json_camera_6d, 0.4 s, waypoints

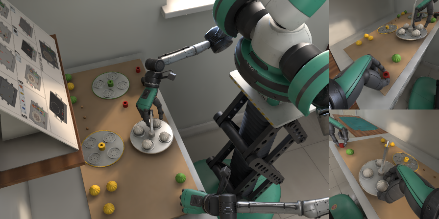R -35 46 1399, 31 80 52, -66 57 -48, 27, tips 15 18 124, 15 76 125, 6 43 74, -10 40 66, -21 39 59. L 96 300 1216, 8 26 96, 98 15 -12, 7, tips 15 -30 124, 16 -62 126, 6 -44 68, -10 -41 61, -22 -40 55. Base. Camera 1152, 0 -64 -77
{"right": {"position": [-0.035, 0.046, 1.399], "rotation": [0.682, 0.188, -0.706, -0.660, 0.575, -0.484], "gripper": 0.027, "thumb": [0.015, 0.018, 0.124], "index": [0.015, 0.076, 0.125], "middle": [0.006, 0.043, 0.074], "ring": [-0.010, 0.040, 0.066], "little": [-0.021, 0.039, 0.059]}, "left": {"position": [0.096, 0.300, 1.216], "rotation": [0.179, -0.953, 0.246, 0.981, 0.153, -0.120], "gripper": 0.007, "thumb": [0.015, -0.030, 0.124], "index": [0.016, -0.062, 0.126], "middle": [0.006, -0.044, 0.068], "ring": [-0.010, -0.041, 0.061], "little": [-0.022, -0.040, 0.055]}, "base": [0.000, 0.000, 0.000]}

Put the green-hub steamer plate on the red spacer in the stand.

{"right": {"position": [-0.069, -0.003, 1.400], "rotation": [0.578, 0.266, -0.771, -0.772, 0.485, -0.411], "gripper": 0.024, "thumb": [0.015, 0.021, 0.124], "index": [0.015, 0.074, 0.125], "middle": [0.006, 0.043, 0.075], "ring": [-0.010, 0.041, 0.066], "little": [-0.021, 0.039, 0.059]}, "left": {"position": [0.081, 0.252, 1.199], "rotation": [0.172, -0.954, 0.247, 0.982, 0.148, -0.114], "gripper": 0.000, "thumb": [0.017, -0.049, 0.118], "index": [0.019, -0.043, 0.119], "middle": [0.006, -0.044, 0.065], "ring": [-0.011, -0.043, 0.057], "little": [-0.021, -0.041, 0.052]}, "base": [0.000, -0.001, 0.000]}
